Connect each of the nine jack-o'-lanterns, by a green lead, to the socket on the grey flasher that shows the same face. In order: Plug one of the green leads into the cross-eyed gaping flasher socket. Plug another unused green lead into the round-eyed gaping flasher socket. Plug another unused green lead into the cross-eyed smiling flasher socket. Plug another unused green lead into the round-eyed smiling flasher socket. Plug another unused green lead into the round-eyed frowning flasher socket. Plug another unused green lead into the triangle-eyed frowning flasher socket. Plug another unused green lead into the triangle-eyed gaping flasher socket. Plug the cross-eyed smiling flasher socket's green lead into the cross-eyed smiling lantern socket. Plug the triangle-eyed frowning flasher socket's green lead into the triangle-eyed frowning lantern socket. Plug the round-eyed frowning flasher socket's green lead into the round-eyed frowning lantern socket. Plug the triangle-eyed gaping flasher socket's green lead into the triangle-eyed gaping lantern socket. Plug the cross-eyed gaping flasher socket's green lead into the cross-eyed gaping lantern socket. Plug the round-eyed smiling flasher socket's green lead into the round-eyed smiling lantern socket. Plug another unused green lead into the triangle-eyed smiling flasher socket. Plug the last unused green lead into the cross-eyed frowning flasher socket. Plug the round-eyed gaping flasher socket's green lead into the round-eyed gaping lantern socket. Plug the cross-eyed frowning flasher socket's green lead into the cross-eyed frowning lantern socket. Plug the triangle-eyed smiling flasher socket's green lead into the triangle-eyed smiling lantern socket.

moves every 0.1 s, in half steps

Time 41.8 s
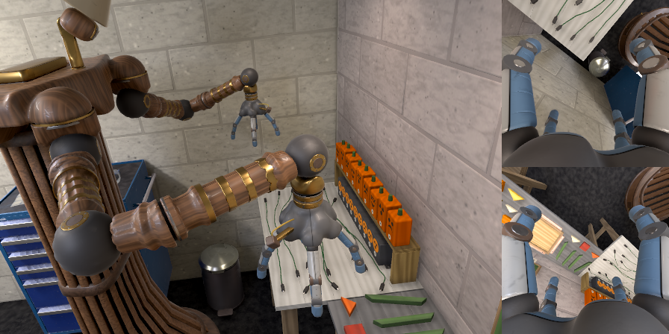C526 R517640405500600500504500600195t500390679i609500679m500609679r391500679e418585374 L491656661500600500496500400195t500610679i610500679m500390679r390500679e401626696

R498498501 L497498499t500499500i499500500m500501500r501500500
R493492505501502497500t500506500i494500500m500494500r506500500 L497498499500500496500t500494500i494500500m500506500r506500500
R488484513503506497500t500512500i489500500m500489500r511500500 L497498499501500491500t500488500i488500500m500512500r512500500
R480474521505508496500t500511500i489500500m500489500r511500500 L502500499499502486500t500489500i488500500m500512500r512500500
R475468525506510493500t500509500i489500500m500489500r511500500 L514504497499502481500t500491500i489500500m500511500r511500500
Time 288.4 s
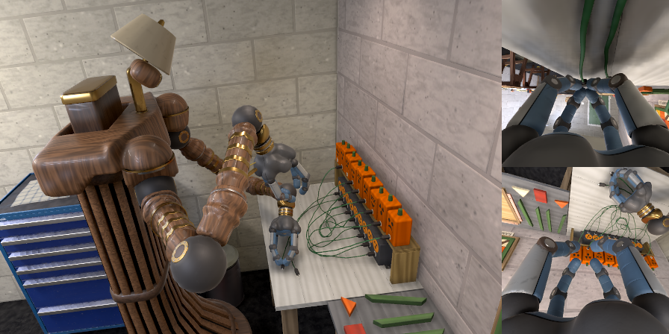C526 R518638489542590513539469587035t500473679i527500679m500527678r473500678e460613387 L507733519484565425576556532004t500516676i517496676m502493672r490503672e460713655

L499442509498484501500
L506430521497478499500
L515424537497472499500i484510491
L522426556498468501500
L529434566498466501500t500489493i482511488m498510493r510497493
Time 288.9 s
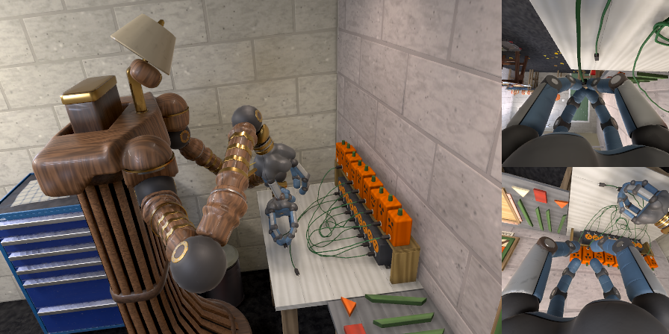C526 R518638489542590514539469587035t500473679i527500679m500527678r473500678e460613387 L512714529504564423565557550004t500516676i517496677m502493672r490503672e456712660

L534446575497466499500t500487492i479511487m498512492r513497492
L536456578497466499500t500485490i476510484m498515489r515497489
L539458581497466499500r515497490
L539460581499466498500i477511484m498514490
L539464581499464498500
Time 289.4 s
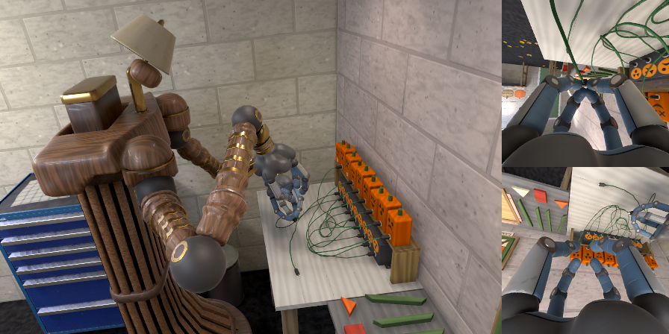C526 R518638489542590514539469587035t500473679i527500679m500527678r473500678e459613387 L524702551530562428546557568003t500516676i517496676m502493671r492503671e445713668

L540466583499464498500
L540470585499466498500
L540476585499466498500
L541482587499466498500
L541488587499464498500t500487493i479512487m498511493r511497493
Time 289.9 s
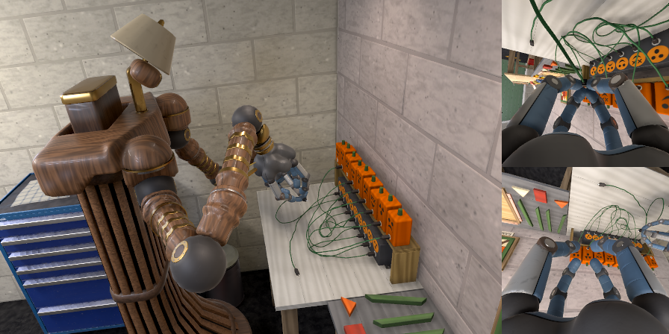C526 R518638489542590514539469587035t500473679i527500679m500527678r473500678e459613387 L537695576553561441522558579003t500516676i517496676m502493671r492503671e436714672

L543492586499464498500t500485491i477512485m498514491r514497491
L543496586501464497500t500484490m498514490e477504503
L543502586501464497500r514497490
L545504585501466497500t500484490
L550504581499466498500
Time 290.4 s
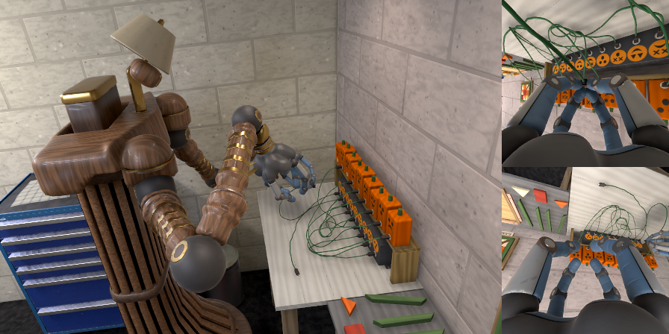C526 R518638489542590513539469587035t500473679i527500679m500527678r473500678e460613387 L550695600571559462496558581003t500516676i517497676m503494671r492503672e430716671

L556502577499464498500
L565502566501464497500
L574502555503464497500
L573502538501468497500
L569500522501472497500
